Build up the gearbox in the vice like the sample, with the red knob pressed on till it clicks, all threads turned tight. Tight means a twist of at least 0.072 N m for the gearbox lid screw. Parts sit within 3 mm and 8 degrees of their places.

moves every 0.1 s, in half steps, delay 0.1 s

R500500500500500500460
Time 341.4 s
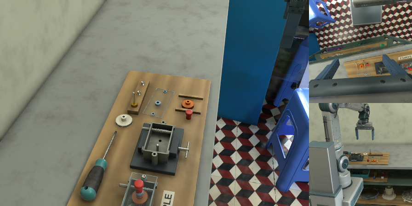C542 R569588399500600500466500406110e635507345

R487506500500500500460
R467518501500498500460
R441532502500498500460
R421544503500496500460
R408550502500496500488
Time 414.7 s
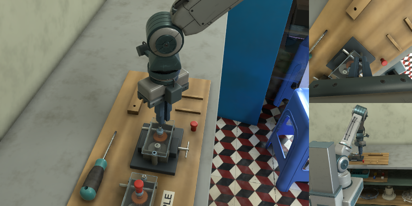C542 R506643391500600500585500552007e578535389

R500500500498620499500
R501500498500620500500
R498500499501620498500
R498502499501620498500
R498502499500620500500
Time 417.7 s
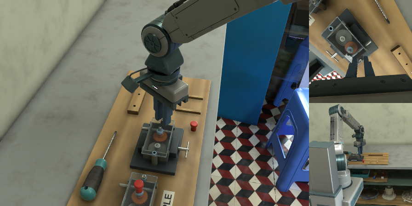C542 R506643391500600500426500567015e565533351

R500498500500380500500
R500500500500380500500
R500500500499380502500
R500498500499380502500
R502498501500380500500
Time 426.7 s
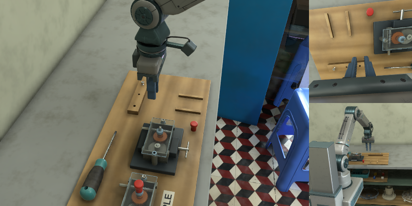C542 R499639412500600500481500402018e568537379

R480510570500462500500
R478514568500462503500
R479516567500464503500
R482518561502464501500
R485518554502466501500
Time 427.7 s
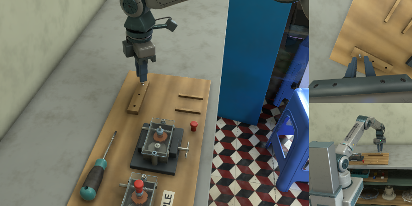C542 R491646438500600500536499407018e562556397

hold
R502512501
R503524503
R503530503
R502524501
R501514498
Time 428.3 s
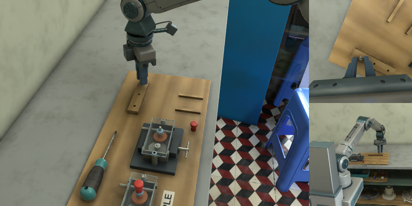C542 R492650438500600500536500407018e562558397

hold
R500500500
R500500500500500500482
hold
hold
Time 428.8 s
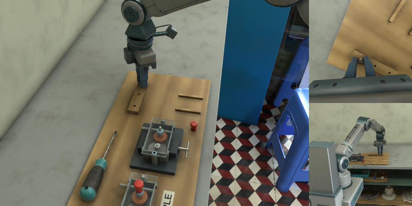C542 R492652438500600500536500407008e562559398

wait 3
R500490500
R500480500
R500462500
R501452496500498500500
R504450471500488500500
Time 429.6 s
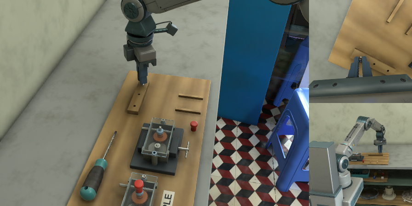C542 R492648438500600500536500407008e562557397

R508458438500478500500
R511466411500470500500
R511472399500466500500
R514478395500464500500
R515480394500462500500
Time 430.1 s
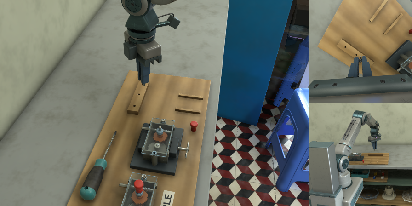C542 R494638422500600500553500415008e567544389

R513482393500462500500
R512484394500462500500
R512488394498464499500
R515490394498464499500
R513496393500462500500
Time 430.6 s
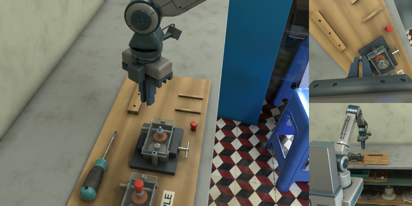C542 R497634396500600500578500437008e572534379

R512500394500462500500
R513506403500462500500
R511514417500464500500
R508520441500468500500
R505522467500476500500
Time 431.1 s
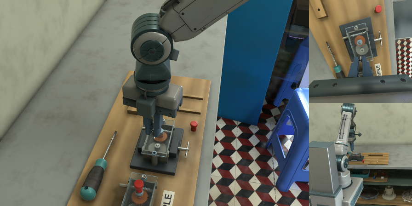C542 R500635371500600500594500466008e574529370

R502516489500486500500
R500506497
hold
R500500500
hold
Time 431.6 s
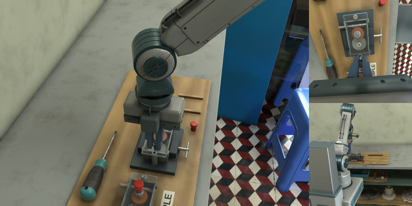C542 R500638366500600500597500477008e573530370

R500502500499500502500
R497504500500500506500
R497506500
R500510500
R500512500
R499512502
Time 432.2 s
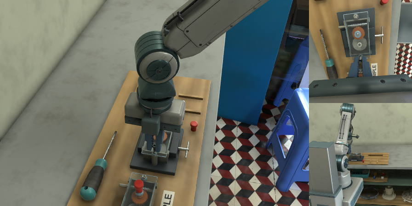C542 R500640366497600501597503477008e573530370

R500512500
R500512500
R500512500
R500512500
R500510500
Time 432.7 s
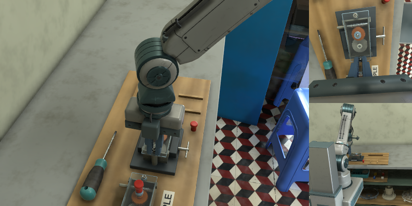C542 R500643366498600501597503477008e571531370

hold
hold
R500502500498514499500
R500502500498532496500
R500504500498566496500
